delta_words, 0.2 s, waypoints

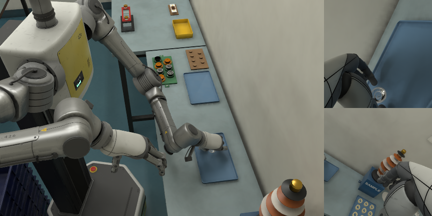R -84 679 465, 5 100 0, 100 -5 2, 104, tips 9 -10 133, 25 112 135, 7 113 135, -11 113 131. L 189 1105 832, 7 90 44, -100 5 6, 26, tips 15 -21 122, 17 -80 124, 7 -47 80, -11 -43 71. Base. Camera 1920, -2 71 70, 100 3 0

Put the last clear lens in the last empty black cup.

R right 0 cw 1 L right 0 close 8t501494500i501507500m500500500r500500500 B500500500
